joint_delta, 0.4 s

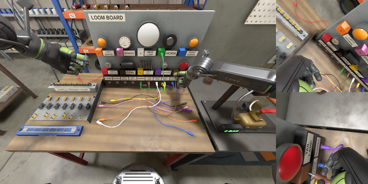R joints 98 53 -106 98 -109 55 -8, 605 -233 123, 65 58 -49, 1 -65 -76, 1, tips 18 35 106, 19 56 108, 6 45 63, -10 43 55, -22 42 50. L joints 100 70 -72 118 -80 72 -52, 454 186 318, 19 -89 -42, -54 -45 71, 10, tips 18 -29 106, 17 -65 108, 7 -44 74, -10 -40 66, -22 -39 59. Torso joints 424. Base. Head 0 47. Camera 102 0 532, 68 0 -73, 0 -100 0

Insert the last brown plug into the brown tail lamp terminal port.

R500493504482510500486499t500507497i501493496m500501500r500499500l500500500 L500500500500500500500501t500500500i500500500m500500500r500500500l500500500 B500500500 E501500
